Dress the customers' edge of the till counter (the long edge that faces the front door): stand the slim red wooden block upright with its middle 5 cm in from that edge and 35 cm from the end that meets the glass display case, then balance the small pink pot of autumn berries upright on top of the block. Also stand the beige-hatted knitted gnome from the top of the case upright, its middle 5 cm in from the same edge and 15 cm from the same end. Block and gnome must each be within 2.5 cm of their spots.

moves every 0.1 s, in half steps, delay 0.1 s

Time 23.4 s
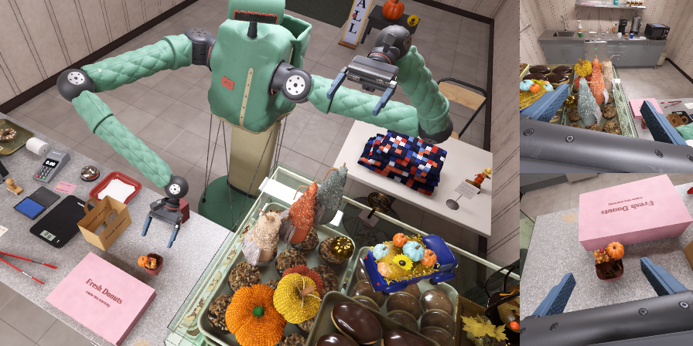C550 R438798400471568433408500539100e362701501 L571625409447536423422516561110e687692479

R500494502
hold
hold
hold
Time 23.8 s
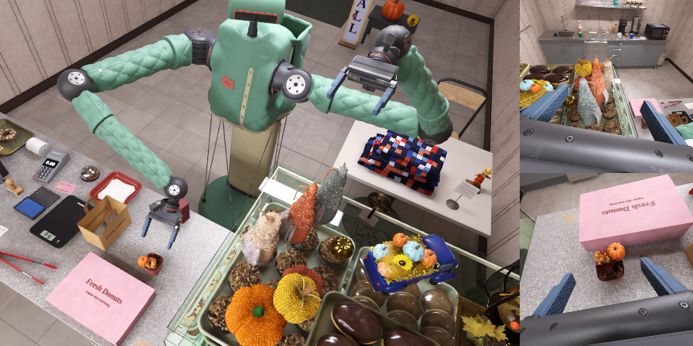C550 R439797400472568433408500539100e362700501 L571625409447535423422516561110e686692479

R498526500500502498500
R498556496500504498500
R496584492500506500500e522566478
R492590486500506500500e532568472
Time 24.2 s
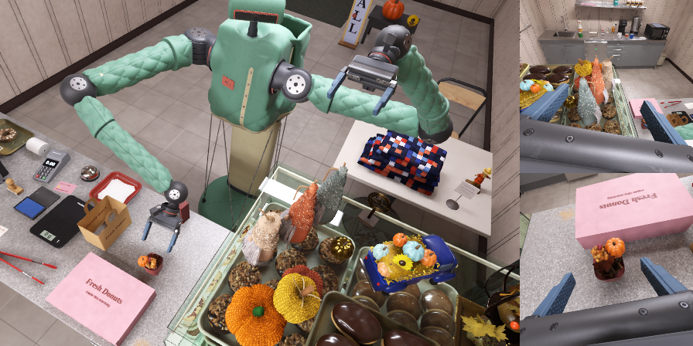C550 R438808399470569434409500541100e364708499 L571625409447535423422516561110e686692479

R488586478500506500500e532564474
R484574470e530558478
R482558466e526546482
R480542468498500500500e522532484
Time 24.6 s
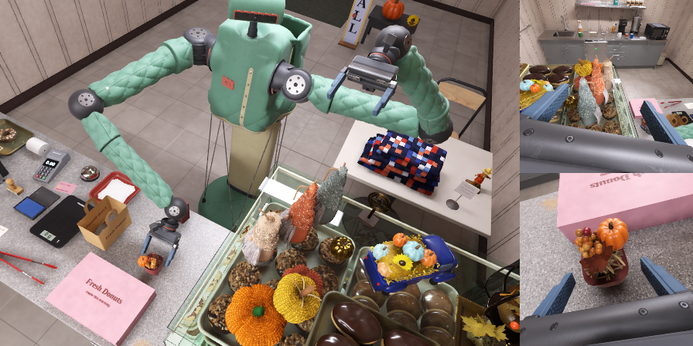C550 R435824392468569435410500544100e368719495 L571625409447536423422516561110e686692479

R484528476e520526486
R490516484
R494504492
hold
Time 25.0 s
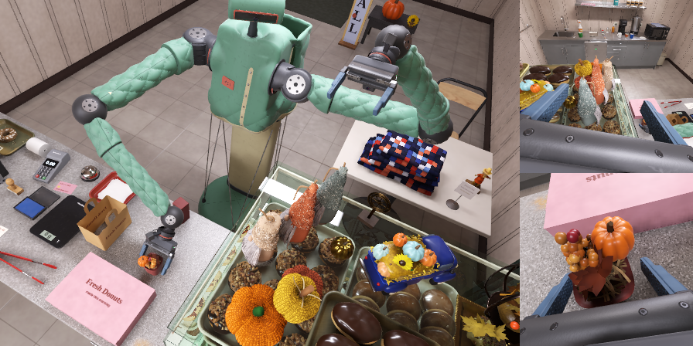C550 R433829388468568434410501544100e370722494 L571625409447535423422516561110e686692479

hold
hold
R500496502500500500460
hold
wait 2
